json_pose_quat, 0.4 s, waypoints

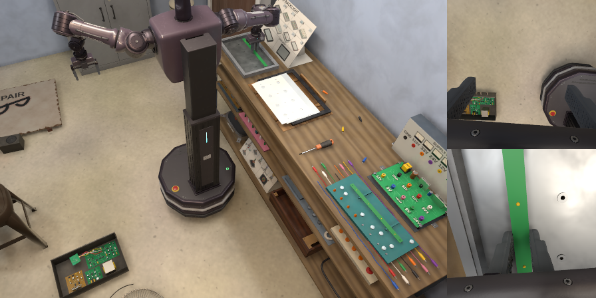R 373 -589 790, -2 0 -100, 2 100 0, 19. L 439 455 897, 0 0 -100, 0 -100 0, 110. Base. Camera -1289 477 2223, 55 -29 -78, -44 -90 2
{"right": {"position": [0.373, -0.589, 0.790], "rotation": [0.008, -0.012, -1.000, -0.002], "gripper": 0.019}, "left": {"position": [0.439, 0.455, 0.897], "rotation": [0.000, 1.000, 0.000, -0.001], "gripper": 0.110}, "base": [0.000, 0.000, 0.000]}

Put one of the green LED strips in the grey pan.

{"right": {"position": [0.373, -0.589, 0.782], "rotation": [0.008, -0.012, -1.000, -0.001], "gripper": 0.009}}
